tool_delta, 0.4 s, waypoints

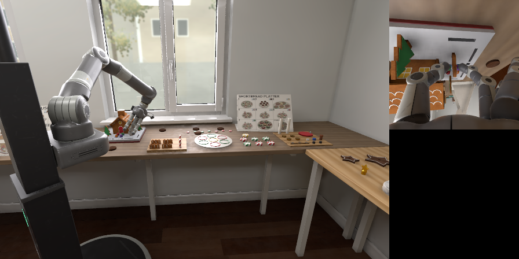R -447 430 1309, -49 86 -14, 12 -10 -99, 20, tips 0 -23 176, 30 124 157, 0 21 178, -30 124 158. Base. Camera 505, 0 32 95, 100 1 0

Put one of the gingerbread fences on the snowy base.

R483506454501504480502t500500500i500500500m500501500r500502498 B500500500
